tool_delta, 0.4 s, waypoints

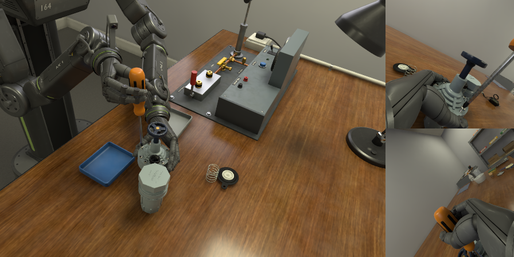R -53 317 445, 93 9 -36, -36 -1 -93, 13, tips 14 26 104, 20 53 104, 5 50 104, -8 37 47, -18 35 43. L -32 496 430, -39 31 -87, -91 1 42, 71, tips 14 1 105, 18 -87 105, 3 -78 106, -10 -78 103, -23 -77 90. Camera 566, 8 67 74, 99 -12 0

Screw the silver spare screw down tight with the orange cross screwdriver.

R501498502502500500503t500499499i500501500m500503500r500500500l501499501 L499500500500500499485t498480501i498509502m501513498r500501500l500500500
